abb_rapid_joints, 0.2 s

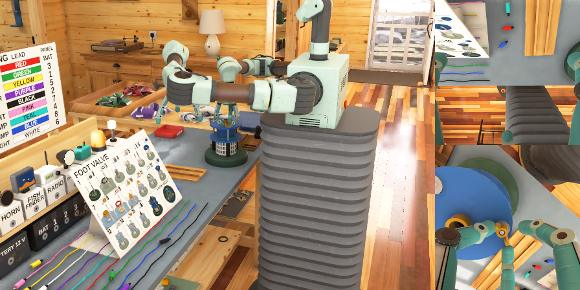R joints 80 37 -77 120 -137 124 122, 420 -148 980, 0 0 -100, -11 99 0, 35, tips 0 -26 146, 22 12 147, -22 13 147. L joints 96 30 -80 95 -130 128 -41, 513 136 1083, 0 0 -100, 48 -88 0, 142, tips 0 88 144, 76 -44 143, -76 -44 143. Torso joints 399. Base. Camera -229 1597 1601, 35 -86 -36, -93 -37 -1
T_ROB_R: MoveAbsJ [79.8,37.4,-77.4,120.3,-137.0,123.5,122.4], vmax, fine, tool0;
T_ROB_R: g_MoveTo 34.7;
T_ROB_R: Set_thumb [0.0,-25.8,146.2];
T_ROB_R: Set_index [21.8,12.3,146.7];
T_ROB_R: Set_middle [-21.7,12.9,146.9];
T_ROB_L: MoveAbsJ [95.7,29.7,-80.3,94.8,-129.7,127.9,-40.5], vmax, fine, tool0;
T_ROB_L: g_MoveTo 142.1;
T_ROB_L: Set_thumb [0.0,88.1,143.6];
T_ROB_L: Set_index [76.1,-44.0,143.4];
T_ROB_L: Set_middle [-76.1,-44.1,143.3];
Set_torso [398.7];
Set_base [0.0,0.0,0.0];

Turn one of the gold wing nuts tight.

T_ROB_R: MoveAbsJ [76.9,36.5,-73.5,119.7,-141.3,128.4,138.0], vmax, fine, tool0;
T_ROB_R: g_MoveTo 35.1;
T_ROB_R: Set_thumb [0.0,-25.3,146.4];
T_ROB_R: Set_index [22.1,12.4,146.8];
T_ROB_R: Set_middle [-21.9,13.1,147.0];
T_ROB_L: MoveAbsJ [95.7,29.7,-80.3,94.9,-129.7,127.9,-40.5], vmax, fine, tool0;
T_ROB_L: Set_index [76.0,-43.6,143.4];
T_ROB_L: Set_middle [-76.0,-44.1,143.4];
Set_base [0.0,0.1,0.0];
